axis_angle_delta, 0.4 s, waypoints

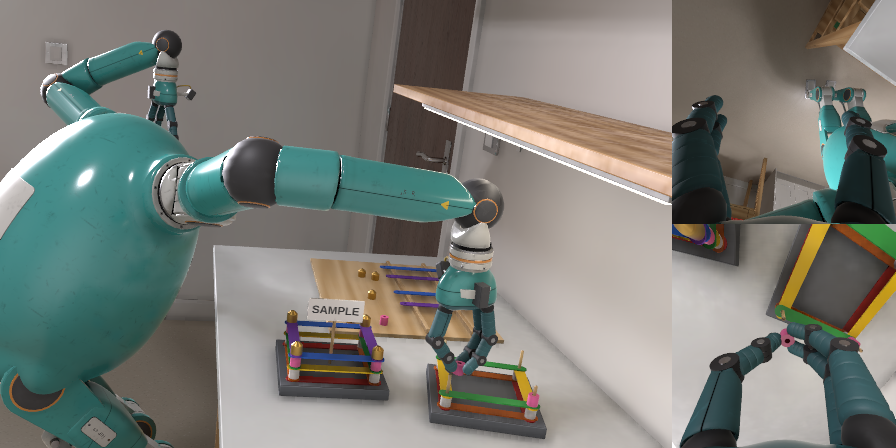R 288 -687 102, 4 -1 -100, 97 -22 4, 5, tips 0 -11 145, 12 11 146, -12 11 146. L 264 390 236, 0 -1 -100, 0 -100 1, 126, tips 0 75 145, 12 -74 147, -12 -74 147. Base. Camera -450 -1351 537, 58 78 -25, 82 -57 11

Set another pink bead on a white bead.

right position: 0.2 1.2 -0.1; rotation: -0.56 -0.83 -0.03 0.5; gripper: 0.0; thumb: 0.0 0.7 -0.3; index: 0.0 -0.5 -0.2; middle: 0.0 -0.6 -0.2
left position: 0.0 0.0 0.0
base: 0.0 0.0 0.0
